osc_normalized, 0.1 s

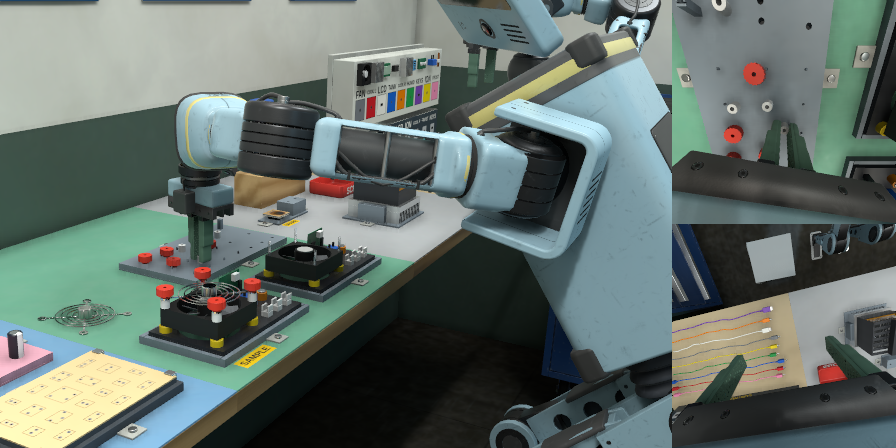R 376 -480 273, 0 0 -100, 0 100 0, 110. L 597 278 29, 0 0 -100, -97 22 0, 11. Base. Camera -185 1335 470, 43 -86 -28, -89 -46 4

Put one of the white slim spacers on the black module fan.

[0.000, 0.000, 0.000, 0.000, 0.000, 0.000, -1.00, -0.018, 0.001, 0.052, 0.000, 0.000, 0.000, 1.00, 0.000, 0.000, 0.000]
